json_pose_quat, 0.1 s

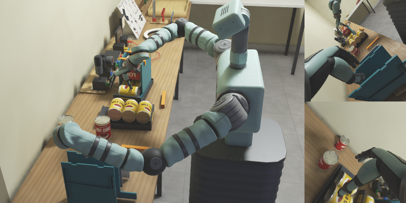R 527 -204 273, 0 0 -100, 100 0 0, 81, tips 13 -10 103, 18 89 104, 3 90 105. L 531 318 297, 0 -13 -99, 0 99 -13, 26, tips 13 -20 105, 18 -59 105, 4 -58 105. Base. Camera 131 1335 1177, 13 -84 -53, -99 -15 -1
{"right": {"position": [0.527, -0.204, 0.273], "rotation": [0.000, -0.707, -0.707, 0.001], "gripper": 0.081, "thumb": [0.013, -0.010, 0.103], "index": [0.018, 0.089, 0.104], "middle": [0.003, 0.090, 0.105]}, "left": {"position": [0.531, 0.318, 0.297], "rotation": [0.001, 0.002, -0.998, 0.066], "gripper": 0.026, "thumb": [0.013, -0.020, 0.105], "index": [0.018, -0.059, 0.105], "middle": [0.004, -0.058, 0.105]}, "base": [0.000, 0.000, 0.000]}

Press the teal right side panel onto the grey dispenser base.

{"right": {"position": [0.528, -0.205, 0.272], "rotation": [0.001, -0.707, -0.707, 0.000]}, "left": {"position": [0.531, 0.317, 0.290], "rotation": [0.001, 0.002, -0.998, 0.065], "index": [0.017, -0.059, 0.106], "middle": [0.004, -0.059, 0.105]}}
